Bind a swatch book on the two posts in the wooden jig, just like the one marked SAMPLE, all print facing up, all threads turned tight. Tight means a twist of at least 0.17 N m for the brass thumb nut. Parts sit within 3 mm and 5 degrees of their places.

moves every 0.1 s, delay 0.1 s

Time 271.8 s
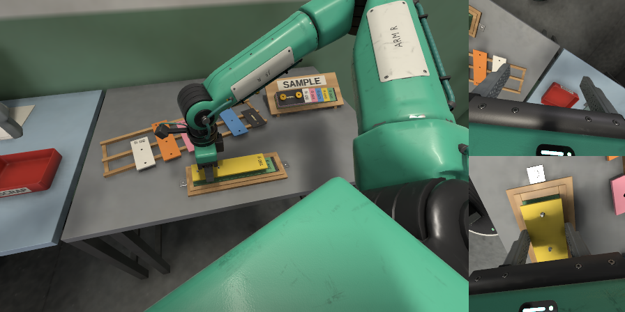C550 R485615335500600500478500598054e564522365 L416549294500600499418499443110e361517222

R501502498
R501502498
R501501499
R501501500
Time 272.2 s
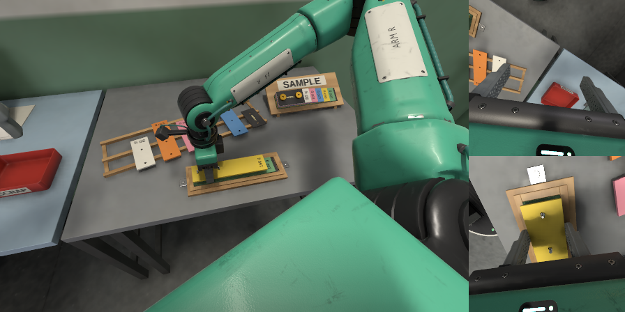C550 R485616334500600500478500598054e564522365 L416549294500600499418499443110e361517222

R501501500
hold
R500500499
hold
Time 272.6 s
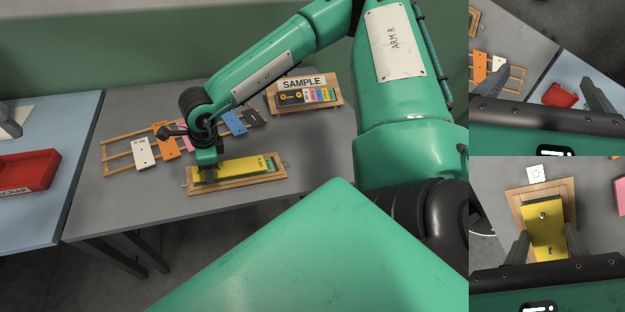C550 R485617335500600500478500598054e564523366 L416549294500600499418499443110e361517222

hold
hold
R500501499
R500503499
R501504500
